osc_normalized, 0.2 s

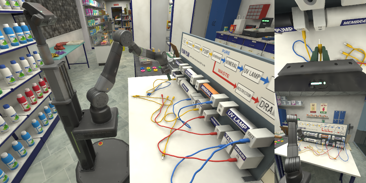R 644 278 116, 37 -1 -93, -1 -100 1, 12. Base. Camera 305 -789 635, 4 86 -51, 100 -7 -5

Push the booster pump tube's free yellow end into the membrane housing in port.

[0.125, -0.030, -0.144, 0.006, 0.003, 0.007, 1.00, 0.000, 0.000, 0.000]
